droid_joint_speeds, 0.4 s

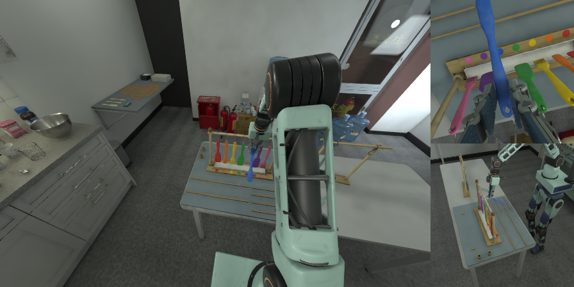R joints -17 35 -18 96 15 41 -8, 597 39 1037, 18 1 -98, 0 100 1, 19. Torso joints 457. Base. Camera 1 149 1599, 73 13 -67, 17 -98 0

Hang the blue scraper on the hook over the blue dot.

[0.04, 0.14, 0.02, -0.20, 0.01, 0.06, 0.01, 0.92, 0.000, 0.000, 0.000, 0.000]
